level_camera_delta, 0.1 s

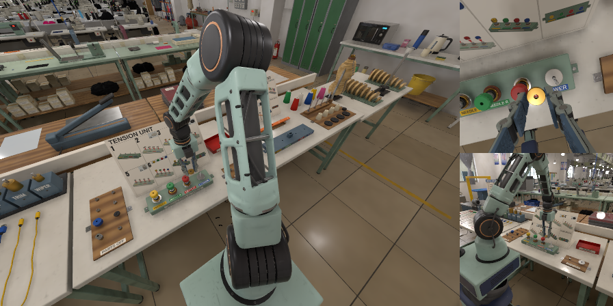R -183 591 473, -1 100 0, 83 0 55, 31. Base. Camera 726, 0 71 70, 100 0 0

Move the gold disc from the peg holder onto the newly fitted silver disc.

R525515520500500500497 B500500500
